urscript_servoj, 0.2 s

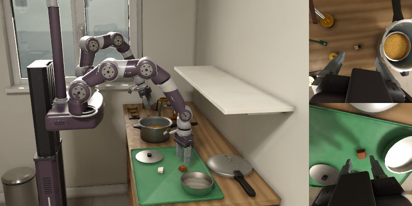R joints 10 55 20 73 0 33 -29, 520 -269 931, -1 0 -100, 33 -94 0, 55. L joints 29 10 61 80 53 22 -98, 447 329 1012, 36 -14 -92, -36 -93 0, 94. Torso joints 842. Base. Camera 174 -1520 1601, 16 94 -29, 99 -16 0
servoj([0.1726, 0.9572, 0.3447, 1.2742, -0.0025, 0.5689, -0.5041]) # right
rq_move(105) # right
servoj([0.5112, 0.1806, 1.0591, 1.4028, 0.9163, 0.3814, -1.7185]) # left
rq_move(1) # left
set_torso([0.842])
set_base([0.000, 0.000, 0.0000])

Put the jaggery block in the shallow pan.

servoj([0.1777, 0.9811, 0.3474, 1.2579, -0.0124, 0.5531, -0.4997]) # right
servoj([0.5109, 0.1812, 1.0584, 1.4032, 0.9157, 0.3813, -1.7177]) # left
set_base([0.000, 0.000, 0.0001])
